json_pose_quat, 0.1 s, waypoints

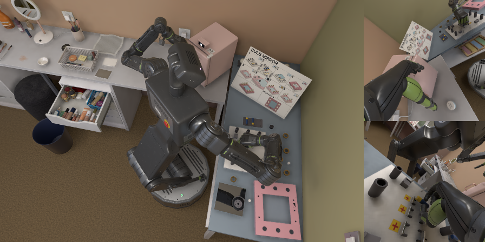R 305 -242 30, -10 27 -96, -66 70 27, 2, tips 18 35 106, 18 58 108, 7 44 66, -10 42 58, -21 41 53. L 260 342 309, -1 0 -100, -78 63 0, 96, tips 15 12 123, 21 -106 124, 4 -106 125, -13 -107 122, -28 -104 102. Base. Camera -333 -567 1441, 27 41 -87, 83 -56 0
{"right": {"position": [0.305, -0.242, 0.030], "rotation": [0.001, -0.359, 0.922, 0.147], "gripper": 0.002, "thumb": [0.018, 0.035, 0.106], "index": [0.018, 0.058, 0.108], "middle": [0.007, 0.044, 0.066], "ring": [-0.010, 0.042, 0.058], "little": [-0.021, 0.041, 0.053]}, "left": {"position": [0.260, 0.342, 0.309], "rotation": [0.005, 0.430, -0.903, 0.000], "gripper": 0.096, "thumb": [0.015, 0.012, 0.123], "index": [0.021, -0.106, 0.124], "middle": [0.004, -0.106, 0.125], "ring": [-0.013, -0.107, 0.122], "little": [-0.028, -0.104, 0.102]}, "base": [0.000, 0.000, 0.000]}

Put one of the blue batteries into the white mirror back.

{"right": {"position": [0.306, -0.242, 0.026], "rotation": [-0.014, -0.360, 0.923, 0.137], "gripper": 0.000, "thumb": [0.018, 0.037, 0.105], "index": [0.019, 0.056, 0.107], "middle": [0.007, 0.044, 0.065]}, "left": {"rotation": [0.004, 0.432, -0.902, 0.003]}}
